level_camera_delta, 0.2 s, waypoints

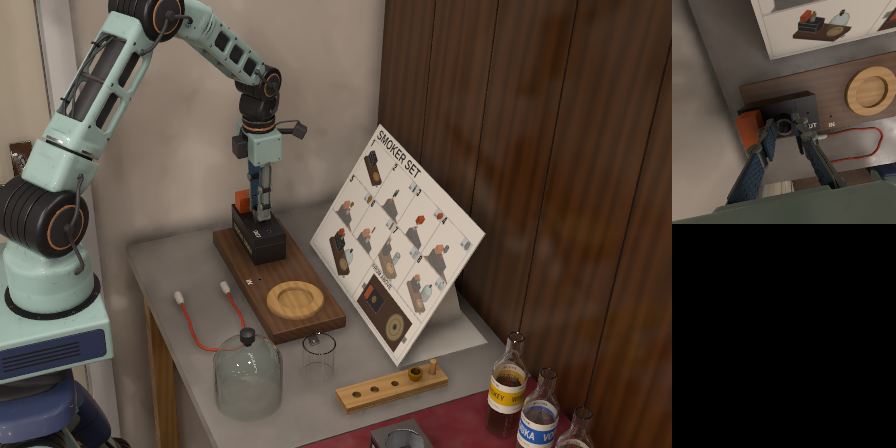R -115 1131 1721, 1 100 -1, 45 -1 -89, 27. Base. Camera 1261, 2 56 83, 100 -3 0

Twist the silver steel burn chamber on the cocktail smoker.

R496498499500554500493 B500500500
